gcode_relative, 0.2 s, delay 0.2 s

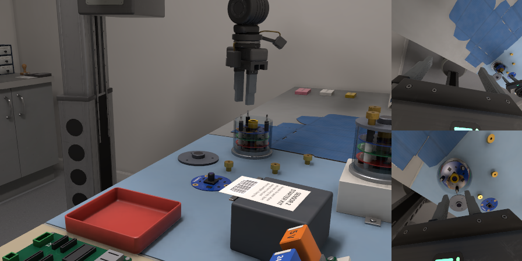R 467 -351 964, -1 0 -100, 59 -80 -1, 38. L 627 91 1248, 0 0 -100, 0 -100 0, 110. Base. Camera 515 -1281 1130, -17 95 -26, 98 18 1

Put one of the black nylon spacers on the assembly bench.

T1 G91 G1 X-0.2 Y-0.1 Z-5.0 A0.0 B0.0 C0.0 S17.7
